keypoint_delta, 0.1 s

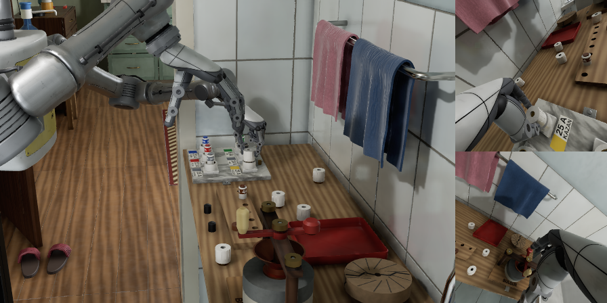R -46 323 1037, 0 100 0, 100 0 -4, 104, tips 9 -10 133, 25 112 135, 7 113 135, -11 113 131. L 69 637 1711, 0 100 0, -89 0 45, 15, tips 15 -28 134, 16 -71 135, 7 -47 74, -11 -44 65. Base. Camera 1492, 0 35 94, 100 0 0

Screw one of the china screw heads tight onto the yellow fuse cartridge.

R500500499499500501499500501 L499499498514500494487500504t502477493i504526490m500500497r500499497 B500500500
